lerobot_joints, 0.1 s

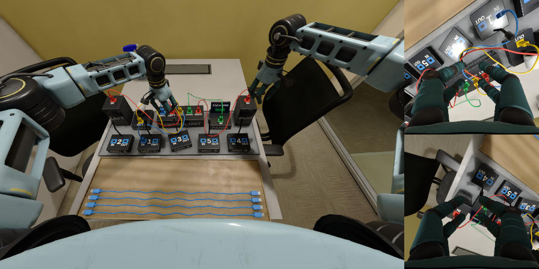R joints 104 39 -106 78 -79 87 97, 552 -232 294, -2 -3 -100, -50 86 -1, 23, tips 19 -20 131, 19 20 131, -19 20 131, -19 -20 131. L joints 88 31 -96 77 89 -84 -75, 553 160 220, 0 2 -100, 51 86 2, 23, tips 19 19 131, 19 -19 131, -19 -20 131, -19 20 131. Torso joints 750. Base. Head 0 57. Camera 124 0 686, 54 0 -84, 0 -100 0
{"right_j1.pos": 103.8, "right_j2.pos": 39.1, "right_j3.pos": -105.9, "right_j4.pos": 78.4, "right_j5.pos": -78.7, "right_j6.pos": 87.1, "right_j7.pos": 97.1, "right_grip.pos": 21, "right_thumb_x.pos": 18.6, "right_thumb_y.pos": -19.9, "right_thumb_z.pos": 131.1, "right_index_x.pos": 18.6, "right_index_y.pos": 19.8, "right_index_z.pos": 130.6, "right_middle_x.pos": -18.6, "right_middle_y.pos": 20.0, "right_middle_z.pos": 131.3, "right_ring_x.pos": -18.6, "right_ring_y.pos": -19.6, "right_ring_z.pos": 130.9, "left_j1.pos": 88.4, "left_j2.pos": 31.1, "left_j3.pos": -95.8, "left_j4.pos": 76.9, "left_j5.pos": 89.2, "left_j6.pos": -83.7, "left_j7.pos": -74.6, "left_grip.pos": 20, "left_thumb_x.pos": 18.6, "left_thumb_y.pos": 19.4, "left_thumb_z.pos": 131.1, "left_index_x.pos": 18.6, "left_index_y.pos": -19.3, "left_index_z.pos": 130.9, "left_middle_x.pos": -18.6, "left_middle_y.pos": -19.9, "left_middle_z.pos": 131.0, "left_ring_x.pos": -18.6, "left_ring_y.pos": 20.0, "left_ring_z.pos": 131.2, "t1.pos": 749.7, "forward.pos": 0.0, "left.pos": 0.0, "turn_left.pos": 0.0, "pan.pos": -0.1, "tilt.pos": 57.3}

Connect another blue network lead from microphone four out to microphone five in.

{"right_j1.pos": 104.7, "right_j2.pos": 37.9, "right_j3.pos": -108.0, "right_j4.pos": 85.3, "right_j5.pos": -77.5, "right_j6.pos": 96.0, "right_j7.pos": 93.2, "right_grip.pos": 21, "right_thumb_x.pos": 18.6, "right_thumb_y.pos": -19.9, "right_thumb_z.pos": 131.1, "right_index_x.pos": 18.6, "right_index_y.pos": 19.7, "right_index_z.pos": 130.7, "right_middle_x.pos": -18.6, "right_middle_y.pos": 20.5, "right_middle_z.pos": 131.6, "right_ring_x.pos": -18.6, "right_ring_y.pos": -20.3, "right_ring_z.pos": 131.5, "left_j1.pos": 89.7, "left_j2.pos": 36.1, "left_j3.pos": -98.2, "left_j4.pos": 80.0, "left_j5.pos": 90.9, "left_j6.pos": -93.9, "left_j7.pos": -87.4, "left_grip.pos": 20, "left_thumb_x.pos": 18.6, "left_thumb_y.pos": 19.4, "left_thumb_z.pos": 131.2, "left_index_x.pos": 18.6, "left_index_y.pos": -19.2, "left_index_z.pos": 131.0, "left_middle_x.pos": -18.6, "left_middle_y.pos": -19.8, "left_middle_z.pos": 131.0, "left_ring_x.pos": -18.6, "left_ring_y.pos": 20.1, "left_ring_z.pos": 131.1, "t1.pos": 749.7, "forward.pos": 0.0, "left.pos": 0.0, "turn_left.pos": 0.0, "pan.pos": -0.1, "tilt.pos": 57.3}
